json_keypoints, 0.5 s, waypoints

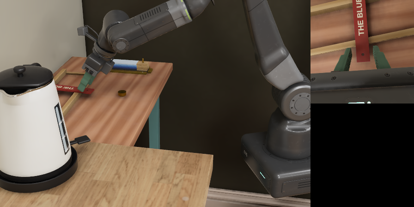R 658 -217 44, 45 -26 -86, -51 -86 0, 46. Camera 743 1129 620, -20 -88 -44, -97 23 -2
{"arm": {"points": [604.2, -185.8, 146.8, 674.3, -189.0, 44.1, 640.9, -245.5, 44.0]}}

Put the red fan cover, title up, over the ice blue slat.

{"arm": {"points": [603.8, -186.4, 134.8, 664.0, -206.2, 32.1, 651.2, -228.4, 32.0]}}
